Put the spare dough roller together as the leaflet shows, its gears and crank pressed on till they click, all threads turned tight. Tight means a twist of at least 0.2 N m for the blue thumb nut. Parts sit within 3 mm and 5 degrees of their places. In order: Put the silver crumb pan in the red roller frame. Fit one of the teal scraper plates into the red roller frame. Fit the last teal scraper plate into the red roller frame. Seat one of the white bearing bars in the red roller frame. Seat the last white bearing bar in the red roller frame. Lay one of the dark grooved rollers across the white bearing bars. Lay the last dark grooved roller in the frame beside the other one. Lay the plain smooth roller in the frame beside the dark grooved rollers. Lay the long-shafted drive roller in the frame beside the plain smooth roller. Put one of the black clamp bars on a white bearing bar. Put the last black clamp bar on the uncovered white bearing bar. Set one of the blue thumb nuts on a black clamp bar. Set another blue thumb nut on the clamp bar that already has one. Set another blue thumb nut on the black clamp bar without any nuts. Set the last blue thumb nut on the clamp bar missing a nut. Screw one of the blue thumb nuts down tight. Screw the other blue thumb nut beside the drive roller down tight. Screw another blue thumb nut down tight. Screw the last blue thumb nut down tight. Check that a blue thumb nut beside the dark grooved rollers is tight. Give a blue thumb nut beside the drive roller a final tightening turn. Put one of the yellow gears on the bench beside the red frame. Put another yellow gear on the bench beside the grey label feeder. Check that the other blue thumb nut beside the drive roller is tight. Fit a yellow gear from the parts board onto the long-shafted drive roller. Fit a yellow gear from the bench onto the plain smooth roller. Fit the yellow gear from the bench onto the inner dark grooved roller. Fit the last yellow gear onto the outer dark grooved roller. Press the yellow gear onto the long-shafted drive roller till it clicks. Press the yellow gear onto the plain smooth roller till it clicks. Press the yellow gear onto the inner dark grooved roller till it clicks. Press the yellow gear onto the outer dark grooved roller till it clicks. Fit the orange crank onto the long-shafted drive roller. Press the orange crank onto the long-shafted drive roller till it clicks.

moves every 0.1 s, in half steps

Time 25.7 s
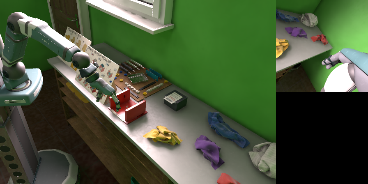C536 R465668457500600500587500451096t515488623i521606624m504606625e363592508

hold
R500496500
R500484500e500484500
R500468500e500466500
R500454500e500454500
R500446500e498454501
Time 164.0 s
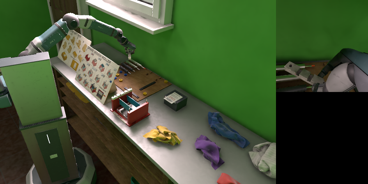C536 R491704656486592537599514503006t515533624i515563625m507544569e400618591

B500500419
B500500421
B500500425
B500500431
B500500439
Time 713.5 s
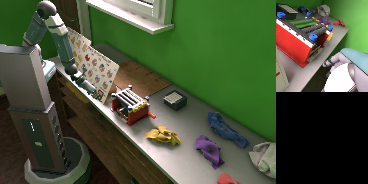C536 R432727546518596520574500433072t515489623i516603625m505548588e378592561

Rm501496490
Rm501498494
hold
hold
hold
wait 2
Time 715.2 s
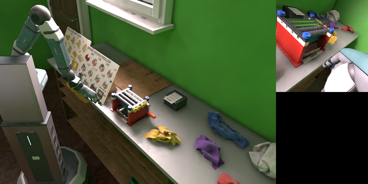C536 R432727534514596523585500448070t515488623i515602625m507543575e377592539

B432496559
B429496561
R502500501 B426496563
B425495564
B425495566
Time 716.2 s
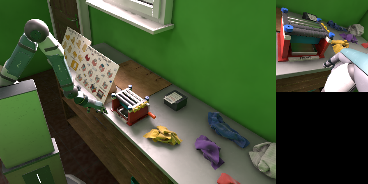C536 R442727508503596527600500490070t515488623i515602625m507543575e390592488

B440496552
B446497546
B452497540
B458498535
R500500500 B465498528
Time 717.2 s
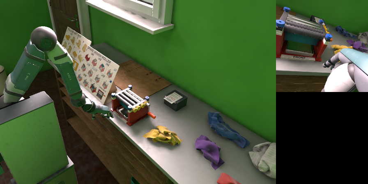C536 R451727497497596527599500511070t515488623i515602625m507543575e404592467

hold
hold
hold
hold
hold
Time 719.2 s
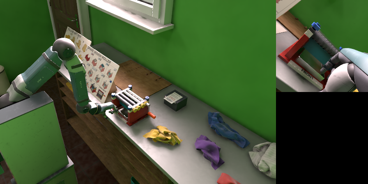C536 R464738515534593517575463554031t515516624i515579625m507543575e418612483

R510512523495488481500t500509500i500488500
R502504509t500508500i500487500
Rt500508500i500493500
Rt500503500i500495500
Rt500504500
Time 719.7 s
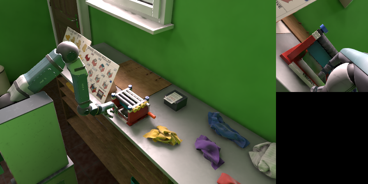C536 R465740518540590517569458559013t515527625i515566626m507543575e420616485

Rt501503499i501494499m500500499
Rt500502500i500499500
R500500500i500501500
hold
hold
hold
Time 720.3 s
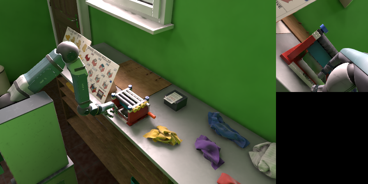C536 R465740518540590517569458559010t515529625i515564626m507543574e420616485

R514502512
R528504524
R537506532
R536508531500500500500
R532512526
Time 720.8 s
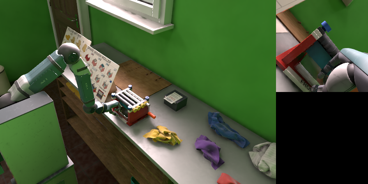C536 R473741525540590517569458559010t515529625i515564626m507543574e421618486

R527518519
R521524514
R514524509
R508516504
hold
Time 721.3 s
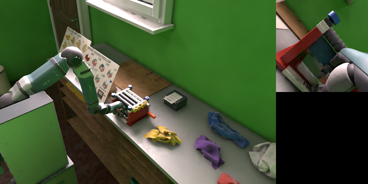C536 R477746527540590518569458559008t515531624i515564626m507543574e423624488

hold
R500504500t500503500i500494500
hold
Rt500503501i501494500
Rt500503501i501494500
Rt500503501i501494500
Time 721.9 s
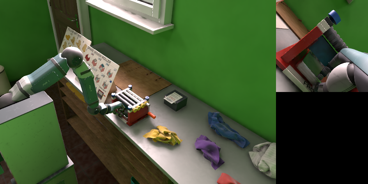C536 R477746527540590517569458559000t515536624i516557626m507543574e424624488

Rt500505500i500494500
Rt500506499i500495499
Rt501504498i501495498
Rt501507497i502491496m500500498
Rt501510496i502490496m500500497
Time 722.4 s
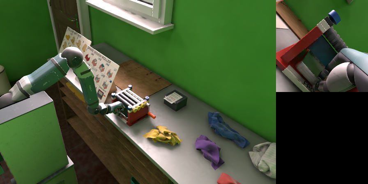C536 R477746527540590517569458559000t515537625i517552626m507543573e424624488

Rt501512496m500500497
Rt501511496i501494497m500500497
R496504495t501511497i501495498m500500497
R494504492
Rm500500497
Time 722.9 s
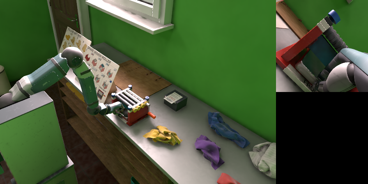C536 R477746527540590517569458559000t515537624i517550625m507543569e424624488

hold
R501504502m500500497
R505504504
R506504505m500500497
R508504507
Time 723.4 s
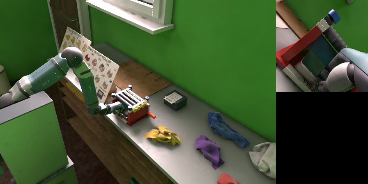C536 R477746527540590517569458559000t515537625i517550625m507544565e424624488

hold
Rm500501499
hold
hold
Rt501506498i500497499
Rt500501500i500501500m500499500
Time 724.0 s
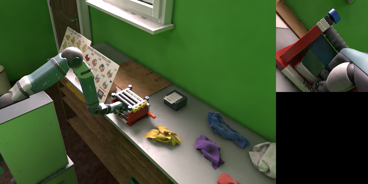C536 R477746527540590517569458559000t515537625i517550625m507544563e424624488

Rt500498500i500502501
Rt500496500i500504501
Rt500489500i498512501m500500503
Rt501486500i498515499m500500506
Rt501485500i498515497m500500508
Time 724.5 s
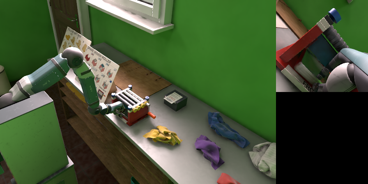C536 R478746527540590517569458559004t515534623i516562627m507543567e424624488

Rt501484501i499506498
Rt501484501i500500499m500500505
Rt501485502i500497501m500500502
Rm499500502
Rt501487502m499500502
Rt501487503
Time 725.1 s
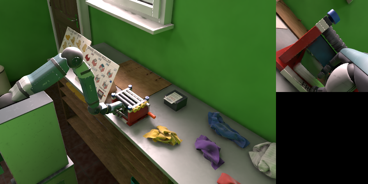C536 R478746527540590517569458559012t515527622i516564626m506543573e424624488

Rt501487503
Rt501486503
hold
hold
hold
Rt501485503
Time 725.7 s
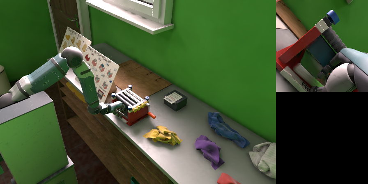C536 R478745527540590518569457559012t515527624i516564626m506543574e424624488

hold
hold
Rt500484502
Rm500501500
Rt500483501
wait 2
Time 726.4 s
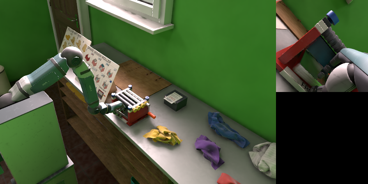C536 R478745527541590518569457559012t515527625i516564626m506544574e423624488

R499504498t501473500i500507500
R500496497497500502500t501471499m501500501
R500496493493500508500t501471499
R502500489488500514500t500484499
R501498484487500515500t499513500
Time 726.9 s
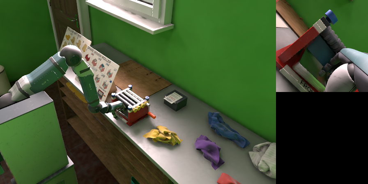C536 R477745526538591515570462560042t516501624i516570626m507543575e422621486

R501496484488500514500t499521501
R500498490492500509500t500519500m499500500
hold
hold
hold
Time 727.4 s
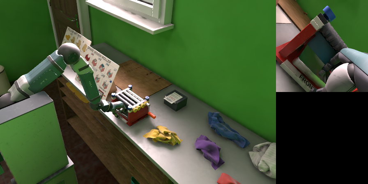C536 R477745523530595508573472562021t515522624i516571626m506543575e421618485

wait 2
R500510500
R500520500498500501500
hold
R499506498
R498500497
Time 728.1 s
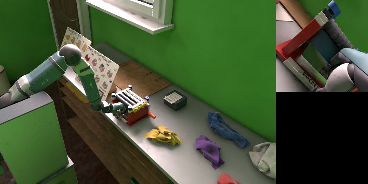C536 R477747523530595507573473563020t515522624i516571626m506543575e422620485

R495500496
R494500495
R494500495
R492500493
R494500495
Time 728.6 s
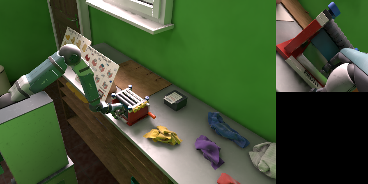C536 R475747522530595507573473563021t515522624i516571626m506543575e422619485

R496500495i499500500
R499500498
hold
hold
R501490502
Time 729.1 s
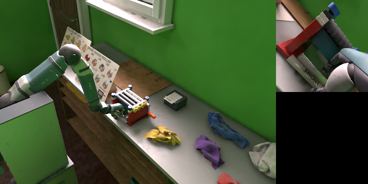C536 R475747522530595507573473563020t515522624i515571626m506543575e422619485

R501482504
R491478502501500502500
R479482496
R473494491
R473508491
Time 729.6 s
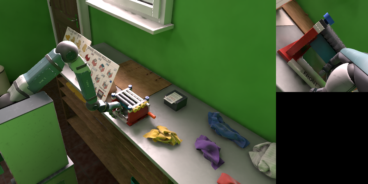C536 R471744521529595508573473563020t515522624i515571626m506543575e420615484

R481520495501500502500
R492524499
R498518501500500500500
hold
R502500503
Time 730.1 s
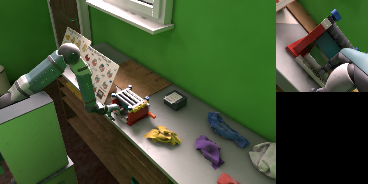C536 R469748521529595508573473563020t515522624i515571626m506543575e421618486

R506498505
R508500507
R508500507
R508500507
R508500507
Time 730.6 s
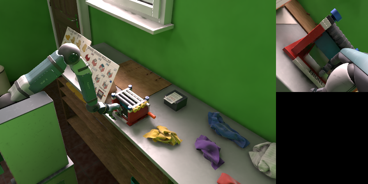C536 R471747522528595508573473563020t515522624i515571626m506543575e421619486

hold
hold
R500500500
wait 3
R487496490t499489500i500512500
R474488479t499487500i500513500
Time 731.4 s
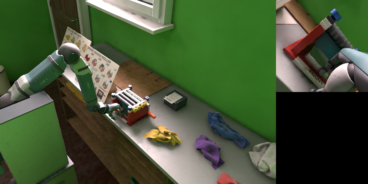C536 R470747521529595508573473563028t515517624i515577626m506543575e421618486

R477460480500502503500t500489500
R487430487499504508500
R500402490496508518500
R509388486495514526500
R521386471493522538500
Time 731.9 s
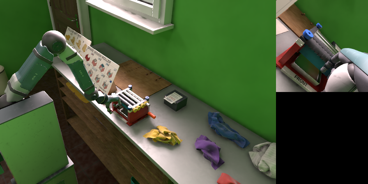C536 R468726517515599505581485557039t515510624i515584626m506543575e410600477

R530396454491532547500
R538420438488540557500
R541448428486546558500
R535476433489542548500
R526494448492532536500
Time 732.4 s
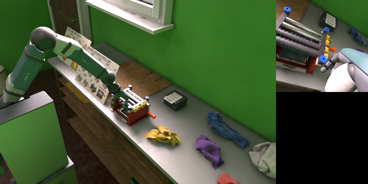C536 R475711502471596499592528526039t515510624i515584626m506543575e405592466

R514500469495518519500
hold
R502500496498500501500
hold
hold
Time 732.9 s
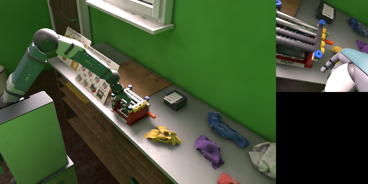C536 R476711499465594499592534521039t515510624i515584626m506543575e407594465

hold
hold
R493522513503490488500t500513500i500489500
R483544528507478472500
R475558537509472463500i500489500
R473562538508470458500t501508499i501492499m500500499
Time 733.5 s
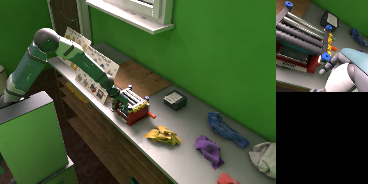C536 R474718504481598499592519533023t515521624i515574626m506543575e407594467

R473564541508470458500t500501500i500497500
R473566541508470458500t500508498i501489497m500500499
R472566542509472456500t500498500i500501500m500500501
R473566541509474456500m500500501
R483560541508478464500
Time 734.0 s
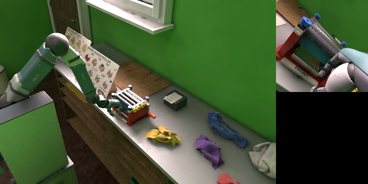C536 R469735514518598505581482556017t515524624i516569625m506543574e414605478

R496550541505482471500
R508534537505490481500
R517520529503496490500
R521510524502498496500
R521506521
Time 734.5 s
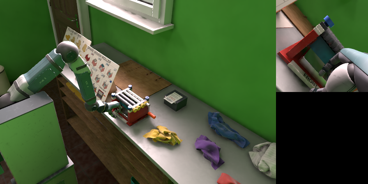C536 R472743522532594510572469562020t515522624i516571625m506543575e420616485

R519508518
R517510515501500502500
R511510512
R506512505
R504514502
